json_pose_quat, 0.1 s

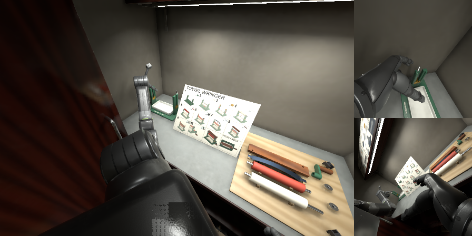R 197 -21 182, -28 96 6, 96 27 3, 96, tips 15 -12 123, 21 106 124, 4 106 125, -13 107 122, -28 104 102. L 205 852 194, 63 36 -69, 51 -86 0, 96, tips 15 12 123, 24 -105 124, 6 -106 125, -10 -40 66, -21 -39 60. Base. Head 63 41. Camera 26 78 588, 34 67 -66, 89 -45 0
{"right": {"position": [0.197, -0.021, 0.182], "rotation": [0.574, -0.403, -0.554, -0.448], "gripper": 0.096, "thumb": [0.015, -0.012, 0.123], "index": [0.021, 0.106, 0.124], "middle": [0.004, 0.106, 0.125], "ring": [-0.013, 0.107, 0.122], "little": [-0.028, 0.104, 0.102]}, "left": {"position": [0.205, 0.852, 0.194], "rotation": [0.101, -0.887, -0.243, -0.380], "gripper": 0.096, "thumb": [0.015, 0.012, 0.123], "index": [0.024, -0.105, 0.124], "middle": [0.006, -0.106, 0.125], "ring": [-0.010, -0.040, 0.066], "little": [-0.021, -0.039, 0.060]}, "base": [0.000, 0.000, 0.000], "head": [1.100, 0.720]}

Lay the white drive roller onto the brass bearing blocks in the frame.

{"right": {"position": [0.197, -0.020, 0.182], "rotation": [0.575, -0.403, -0.554, -0.448]}, "left": {"position": [0.236, 0.825, 0.211], "rotation": [0.097, -0.890, -0.213, -0.391], "gripper": 0.076, "thumb": [0.015, -0.004, 0.124], "index": [0.024, -0.090, 0.125], "middle": [0.006, -0.095, 0.125], "ring": [-0.010, -0.041, 0.066]}}
